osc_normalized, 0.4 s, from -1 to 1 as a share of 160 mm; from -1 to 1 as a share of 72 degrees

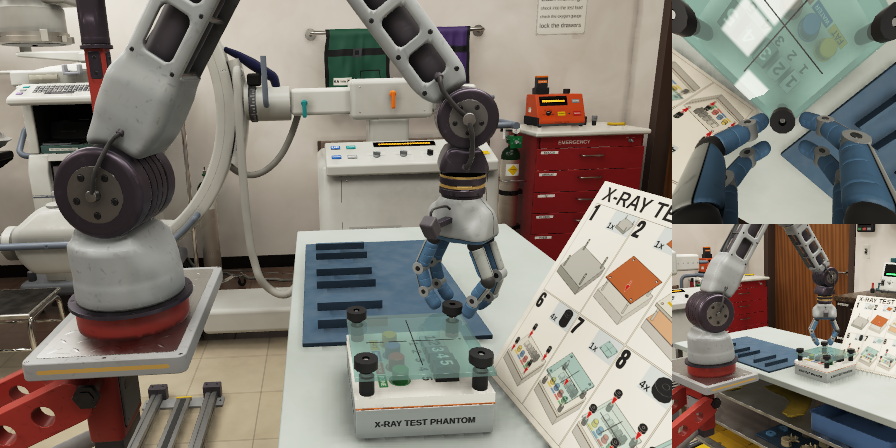R 746 -81 101, 0 0 -100, -73 68 0, 33, tips 18 -24 147, 18 25 147, -18 25 146, -18 -24 147. Base. Camera 540 -774 405, 5 96 -26, 100 -6 -3

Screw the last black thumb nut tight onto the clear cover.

[-0.020, 0.016, 0.000, -0.001, 0.000, 0.188, 0.86, 0.000, 0.001, -0.004, 0.000, -0.027, -0.001, 0.000, -0.043, 0.000, 0.000, 0.043, 0.000, 0.000, 0.000, 0.000]
